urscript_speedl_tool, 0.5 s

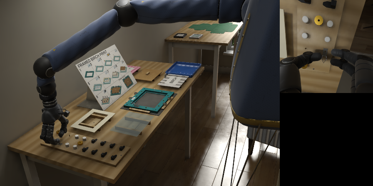R -423 730 1101, 1 100 -1, -36 -1 -93, 24, tips 0 -24 158, 15 22 160, -15 22 160. Base. Camera 773, -3 43 90, 100 6 0

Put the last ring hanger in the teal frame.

speedl(in_tool([-0.006, -0.003, 0.043, 0.00, 0.00, 0.18]), a=5)
rq_move(215)
set_thumb([0.000, 0.000, 0.000])
set_index([0.000, 0.000, 0.000])
set_middle([0.000, 0.000, 0.000])
set_base([0.000, 0.000, 0.000])
